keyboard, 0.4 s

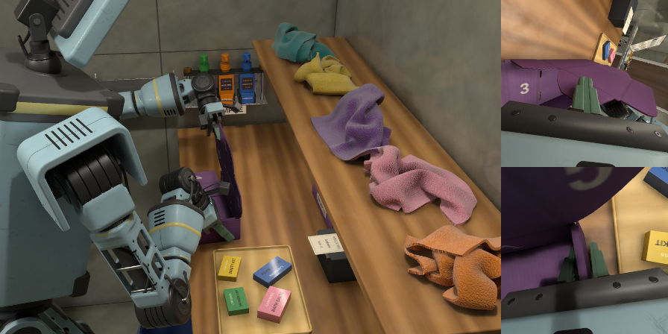R -51 915 1205, 56 82 13, 23 -1 -97, 19. L -71 788 1440, 29 57 -77, 13 -82 -56, 0. Base. Camera 937, 0 51 86, 100 -1 0

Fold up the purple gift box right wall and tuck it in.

R> x7 L> a24 f2 s9 e2 j2 z2
